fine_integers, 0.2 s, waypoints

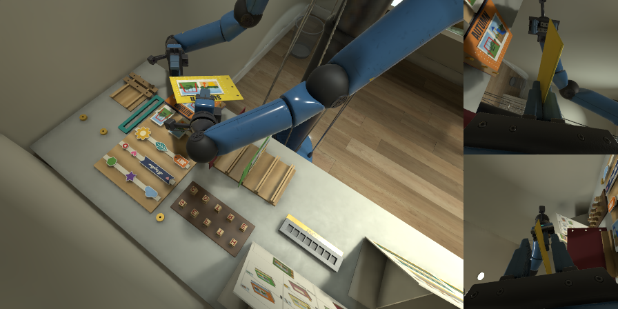R 421 -316 192, 59 76 29, 22 20 -96, 36. L 435 -158 231, -68 -68 -29, -26 -15 95, 6. Base. Camera 759 201 788, -38 -26 -89, -69 72 8
42077,-31618,19155,-12426,3898,-6098,3573,43458,-15813,23113,17206,-7881,-4866,576,0,0,0

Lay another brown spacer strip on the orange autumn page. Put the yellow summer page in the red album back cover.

42115,-31654,19178,-12425,3898,-6102,3573,43294,-16145,22971,17292,-7405,-5311,0,12,-1,2
